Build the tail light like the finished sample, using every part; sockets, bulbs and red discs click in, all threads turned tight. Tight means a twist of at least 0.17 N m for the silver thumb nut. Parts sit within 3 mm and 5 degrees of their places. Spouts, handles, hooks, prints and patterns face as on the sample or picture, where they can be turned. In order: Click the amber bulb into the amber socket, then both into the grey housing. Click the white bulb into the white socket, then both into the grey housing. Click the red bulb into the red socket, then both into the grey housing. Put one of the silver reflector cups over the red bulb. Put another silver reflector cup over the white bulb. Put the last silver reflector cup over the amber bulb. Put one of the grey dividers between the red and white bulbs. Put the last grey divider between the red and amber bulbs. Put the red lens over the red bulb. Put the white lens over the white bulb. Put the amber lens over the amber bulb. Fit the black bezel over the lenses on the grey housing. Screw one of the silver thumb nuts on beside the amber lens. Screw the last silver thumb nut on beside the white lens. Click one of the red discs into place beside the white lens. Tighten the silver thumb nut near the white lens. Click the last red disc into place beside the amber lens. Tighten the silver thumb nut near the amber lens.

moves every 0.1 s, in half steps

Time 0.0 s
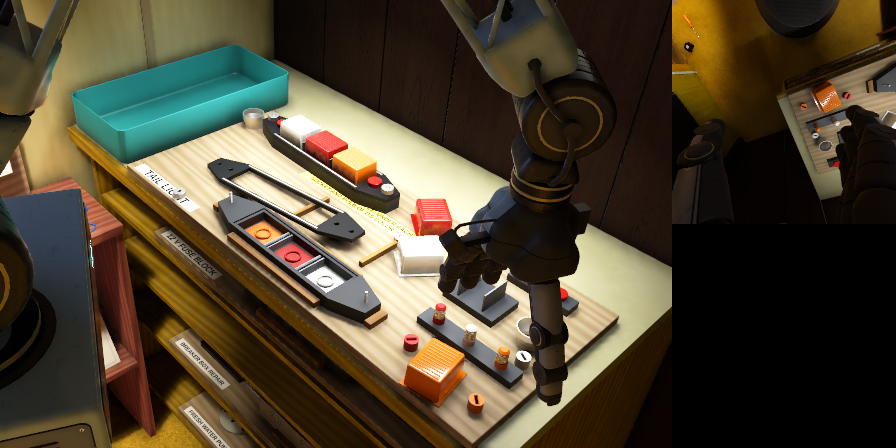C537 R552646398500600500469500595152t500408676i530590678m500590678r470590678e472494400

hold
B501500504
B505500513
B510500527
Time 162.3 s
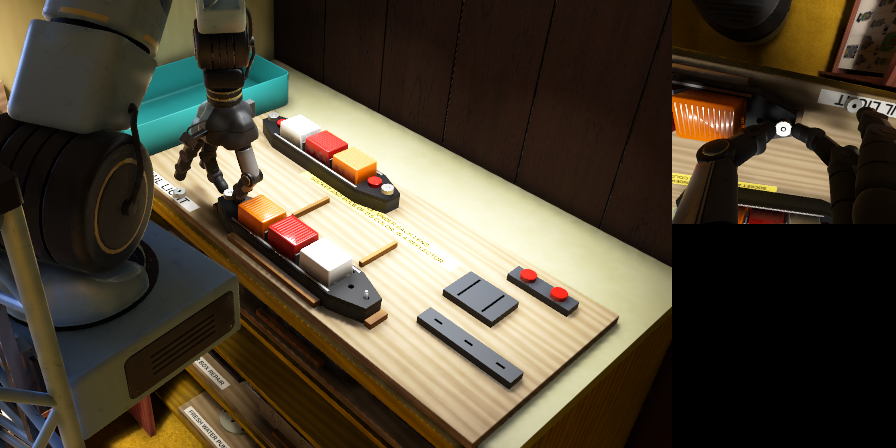C537 R457690528500600500429500570019t500477675i530602674m500519677r470600675e462515480

R500500500502606501500
R497500501500606500500i500498501
R497500501499606502500
R497500501499606502500
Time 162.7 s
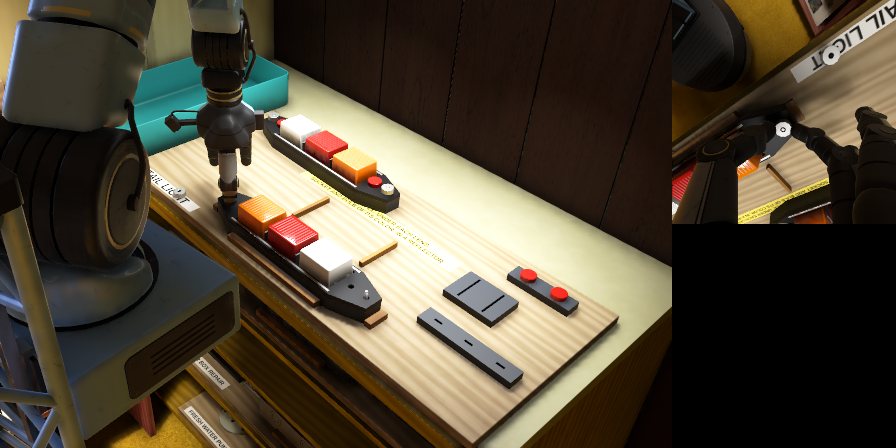C537 R457690528500600500498500600019t500477675i530600674m500519677r470600675e453515481

R500500500500606500500
R497500501500606500500
R497500501500606500500
R500500500500606500500
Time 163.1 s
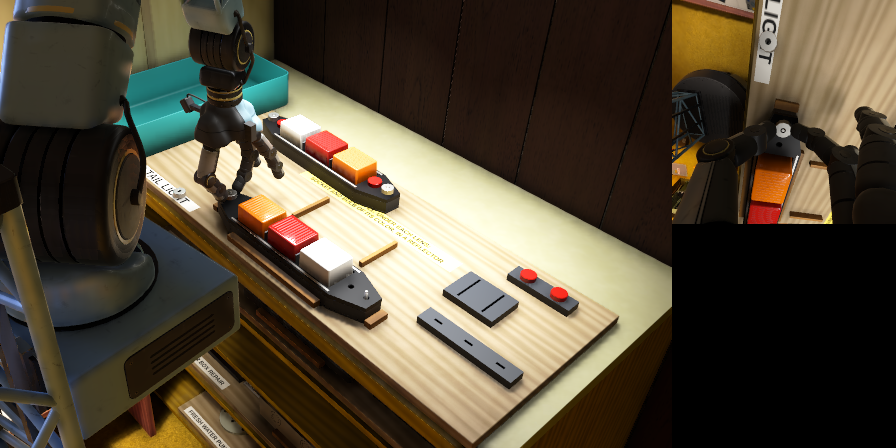C537 R457690528500600500569500573018t500478675i530600674m500519677r470600675e443515483

R500500500500606500500
R498500499500602500500t500507498i500499500m500490497
R500500500500584500500t500502500m500497499
R500500500500562500500t500499500i500501500m500500499
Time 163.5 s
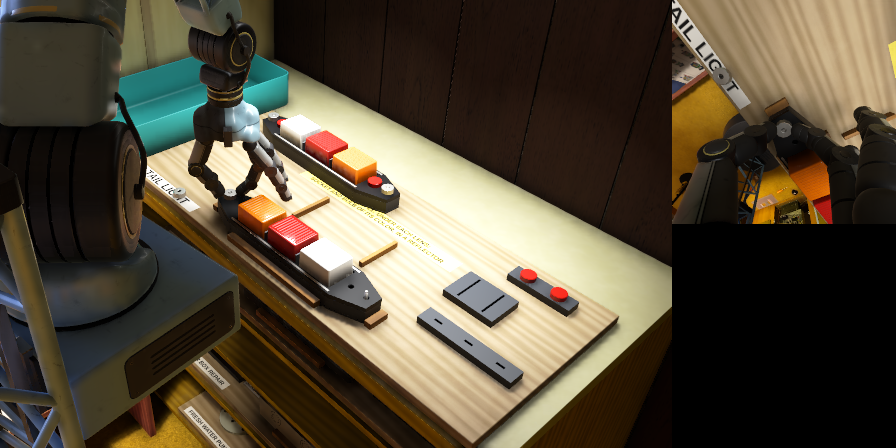C537 R457690528500600500599500516018t500478675i530599675m500520678r470600675e434516484

R498500499500534500500i500501500m500500499
Rt500498500m500500499
Rt500498500
Rt500496500m500502500
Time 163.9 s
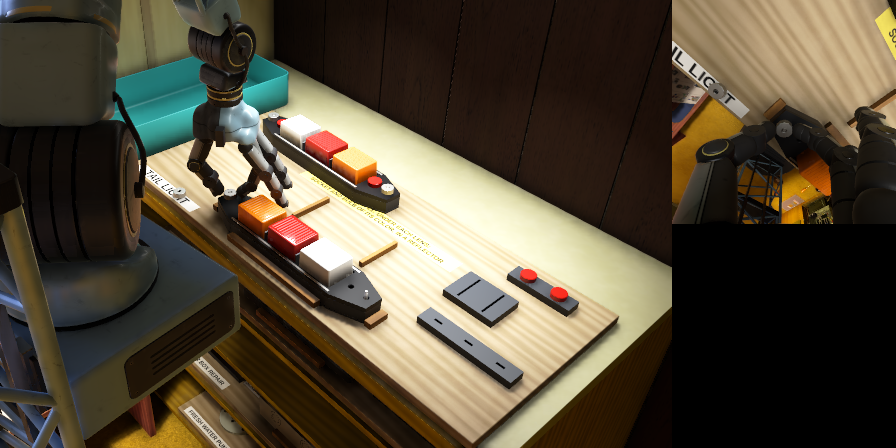C537 R457690528500600500600500494022t500476675i530600675m500522677r470600675e431517484

Rt500497500
R500500500t500499500m500502500
R500500500500488500500
R502500501500468500500t500499500i500510494m500501500r500510494
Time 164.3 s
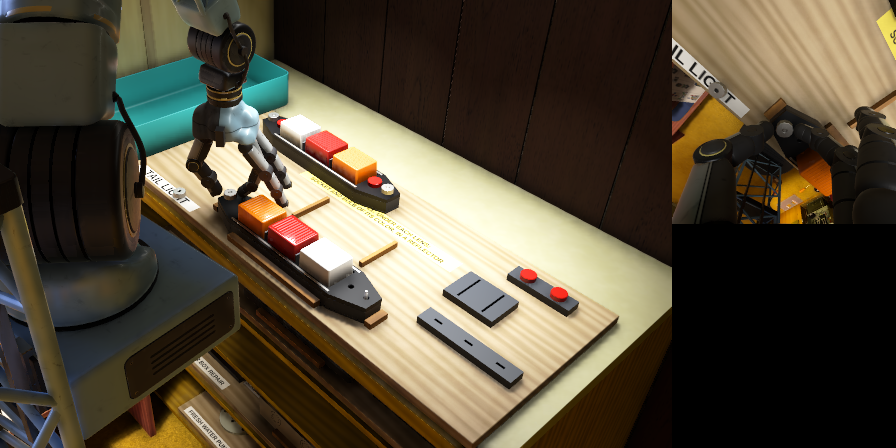C537 R457690528500600500600500495026t500474675i530600675m500524678r470600675e432517484

R503500499500440500500i500513491m500501500r500514491
R503500499500416500500i500514491m500501500r500515491
R500500500500400500500t500499500i500513490r500514490
R499500502500394500500i500512491r500512491
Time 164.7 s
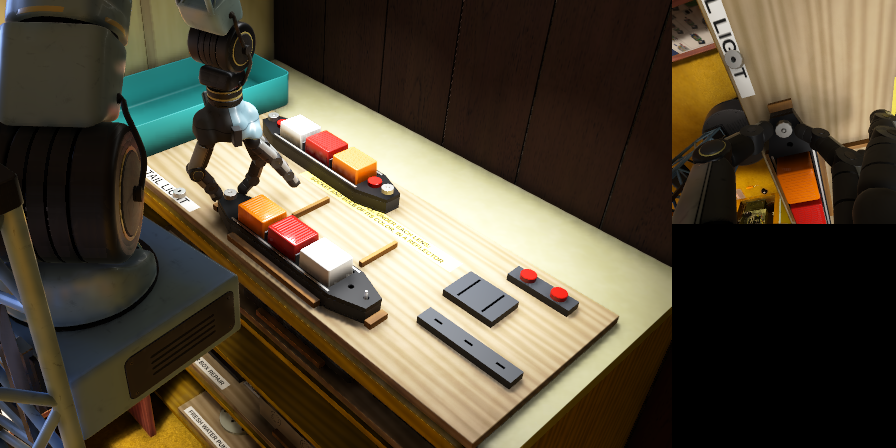C537 R457690528500600500591500542028t500473675i530614666m500525678r470614666e439516483

R500498500500392500500i500505495r500508493
R500498500500394500500i500508493m500501500r500504496
R500500500500394500500i500505496r500504497e542498494
R500502500500394500500
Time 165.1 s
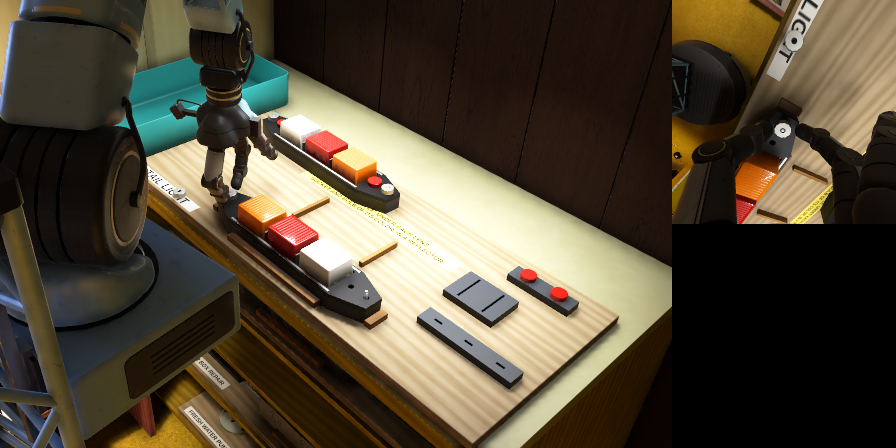C537 R457690528500600500535500594029t500473675i530621661m500525678r470620661e449515482

R501500498500394500500i500502498
R501500498500394500500r500501499
R501500498500394500500i500501499
R500500500500396500500
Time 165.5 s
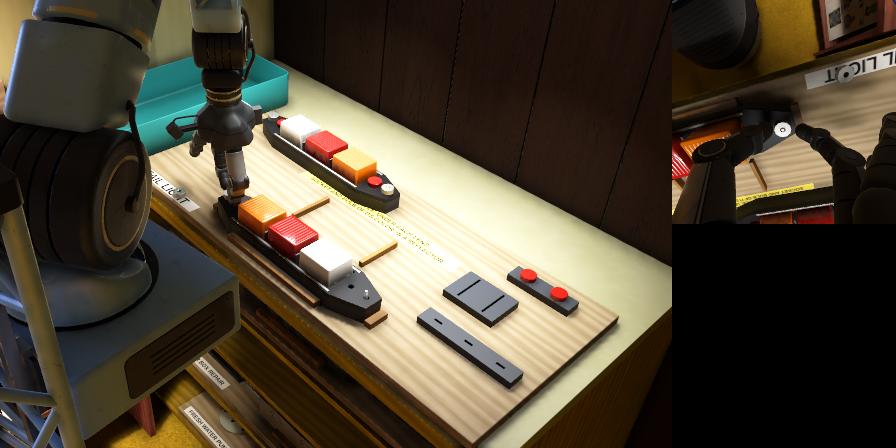C537 R457690528500600500459500591030t500473675i530624658m500526678r470625657e458515480

R500500500500396500500
R500500500500394500500
R501500498500394500500
R501500498500394500500
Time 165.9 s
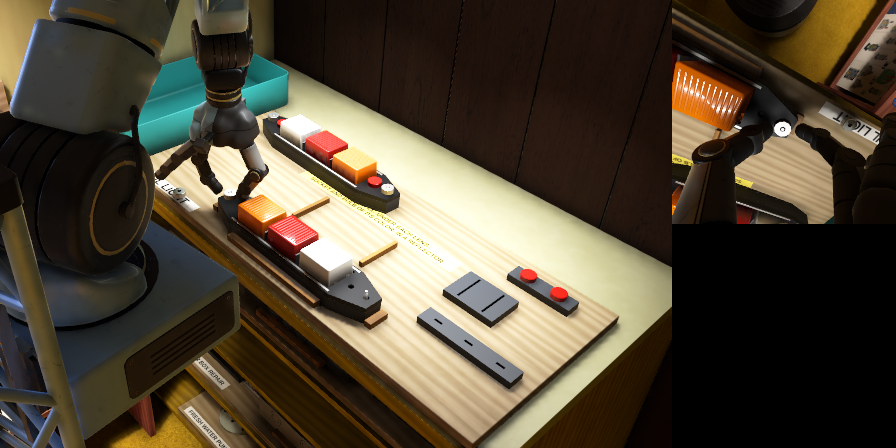C537 R457690528500600501407500537030t500473675i530624657m500526678r470624657e469516478

R501500498500394500500
R500500500498394499500
R500500500500396500500t500502500m500497500
R500500500500396500500t500506500m500494500e552516489
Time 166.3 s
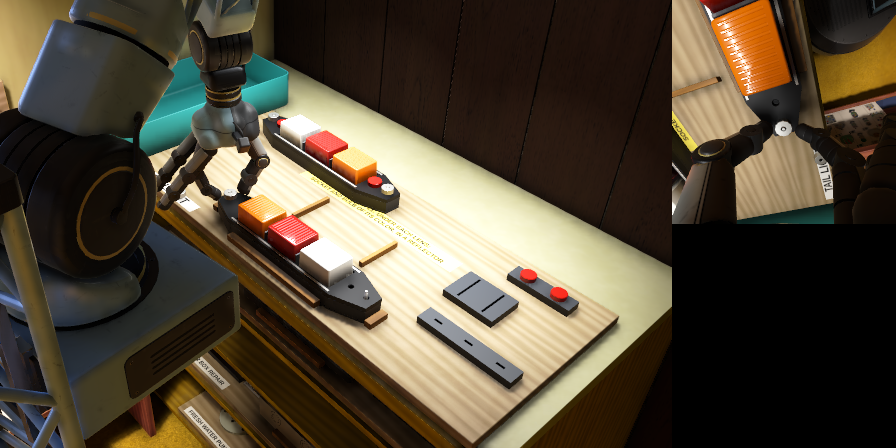C537 R457690528500600500412500453029t500473675i530624657m500525678r470624657e481519476

R501500498500406500500t500509500m500491500
R500500500500426500500t500501500m500497499
R500500500500452500500t500503499i500496504m500494498r500495504
Rt500506497i500493506m500488495r500493506
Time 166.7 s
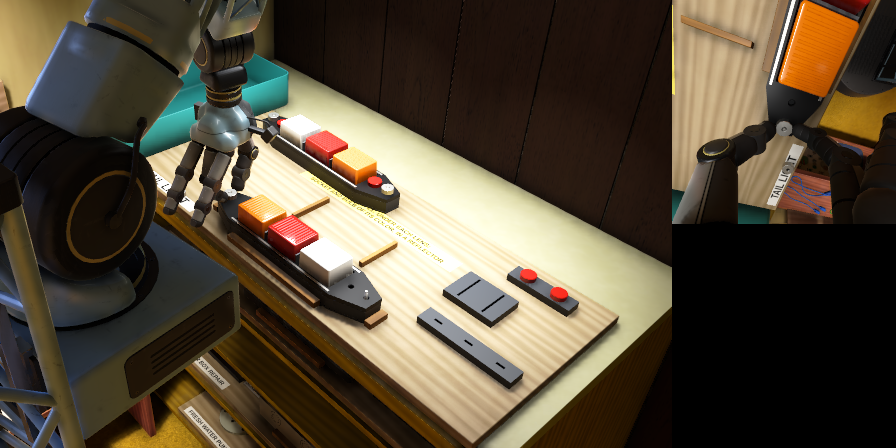C537 R457690528500600500447500415021t500477676i530624657m500521678r470624657e489522474

R500502500500496500500t500507497i500493506m500487495r500492506
Rt500509497i500492506m500486495r500492506
Rt500508498i500492506m500487496r500492506
R502500501500512500500i500492506r500492505
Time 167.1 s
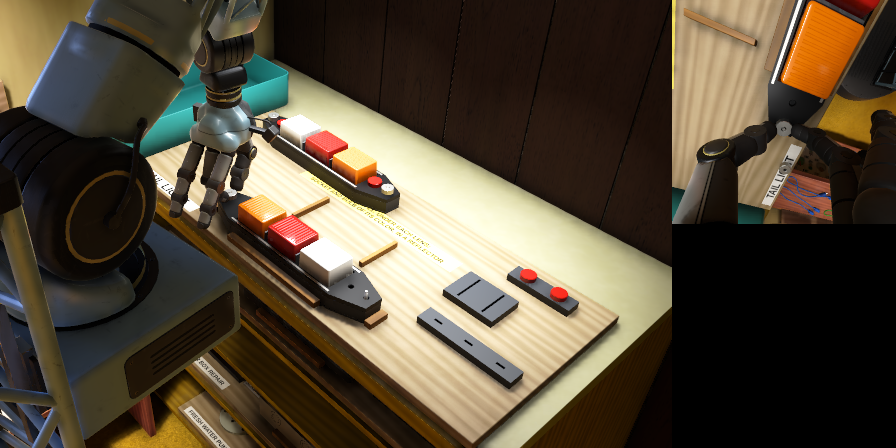C537 R457690528500600500451500413018t500478675i530614666m500520677r470613666e489523474

R500500500500532500500i500492505r500492505
R500500500500560500500i500493505r500492505
R500500500500586500500i500495503r500492505
R500500500500602500500i500496502r500492505
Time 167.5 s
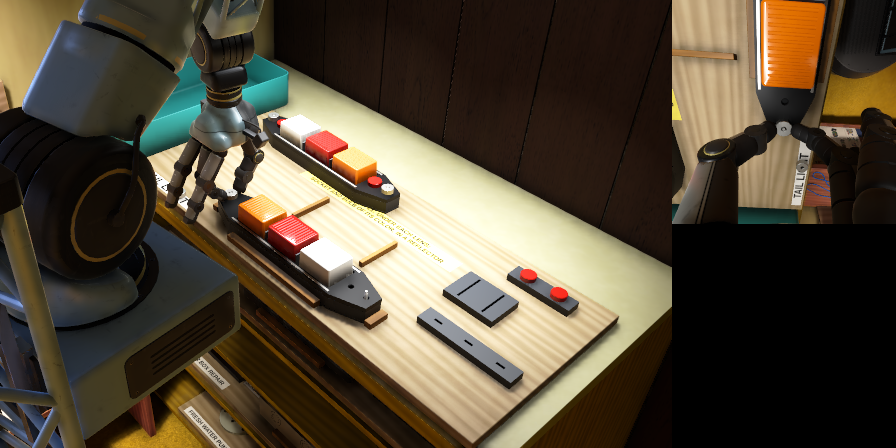C537 R457690528500600500421500438018t500478675i530606671m500519677r470604672e483520476

R500500500500606500500t500508497i500499500r500493504
R498500499500606500500i500498501
R498500499500606500500i500496502
R500500500500606500500
